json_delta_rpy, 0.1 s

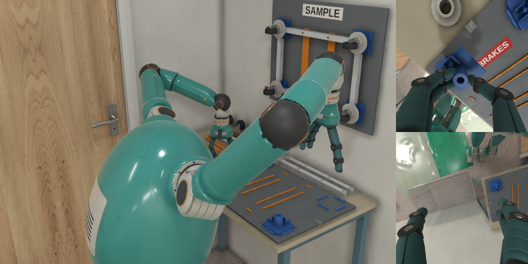R 366 -242 1191, 0 0 -100, 0 100 0, 126, tips 0 -75 146, 12 74 147, -12 74 147. L 337 393 909, -1 0 -100, 85 -52 -1, 17, tips 0 17 144, 12 -18 146, -12 -16 146. Base. Camera -267 -1138 1691, 29 88 -38, 95 -33 -3

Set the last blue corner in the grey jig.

{"left": {"position": {"x": 16.3, "y": -17.9, "z": 0.0}, "grip": 0.02}}
